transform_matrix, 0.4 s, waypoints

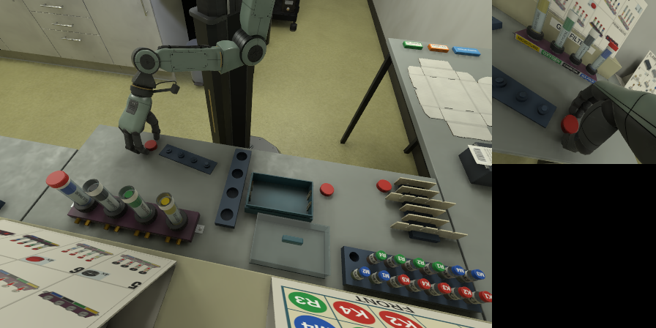R -10 -496 21, 0 0 -100, 29 -96 0, 47, tips 20 23 149, 31 89 150, 8 88 150, -13 48 80. Base. Camera 572 -648 622, -38 43 -82, 73 68 2
matrix: 0.956 0.292 0.002 -0.010 0.292 -0.956 0.002 -0.496 0.002 -0.001 -1.000 0.021; gripper: 0.047; thumb: 0.020 0.023 0.149; index: 0.031 0.089 0.150; middle: 0.008 0.088 0.150; ring: -0.013 0.048 0.080
base: 0.000 0.000 0.000

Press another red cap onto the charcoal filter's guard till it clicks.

matrix: 0.957 0.291 0.001 -0.010 0.291 -0.957 0.000 -0.497 0.001 0.000 -1.000 0.017; gripper: 0.033; thumb: 0.019 0.028 0.149; index: 0.031 0.079 0.150; middle: 0.008 0.080 0.150
base: 0.000 0.000 0.001
